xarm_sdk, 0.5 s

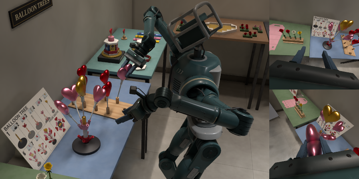R 401 -4 455, 62 42 -66, 73 -62 29, 38. L 400 426 483, 72 -32 -62, -40 -91 0, 57. Base. Camera 373 1455 1217, -2 -86 -51, -100 2 1
right.set_servo_cartesian([400.8, -3.8, 454.8, 156.1, -43.6, 66.7])
right.set_gripper_position(293)
left.set_servo_cartesian([400.4, 425.7, 482.9, 180.0, -51.6, -23.8])
left.set_gripper_position(444)
base.move(0.0, 0.0, 0.0)

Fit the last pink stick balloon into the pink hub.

right.set_servo_cartesian([455.4, 65.3, 396.6, 150.1, -42.1, 66.2])
right.set_gripper_position(283)
left.set_servo_cartesian([400.8, 426.0, 482.5, 179.9, -51.6, -23.8])
